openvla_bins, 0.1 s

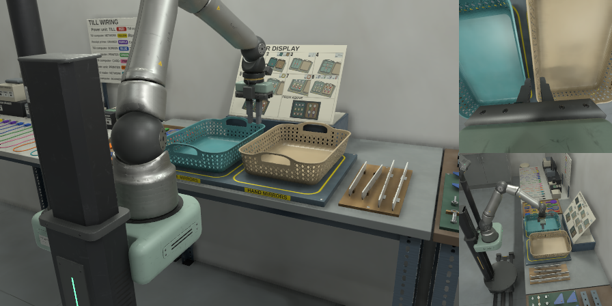R 80 -107 1294, 4 94 34, 86 14 -49, 18. Base. Camera 479, -4 -94 -33

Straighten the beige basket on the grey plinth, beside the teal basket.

133 131 137 128 128 128 42 128 128 128
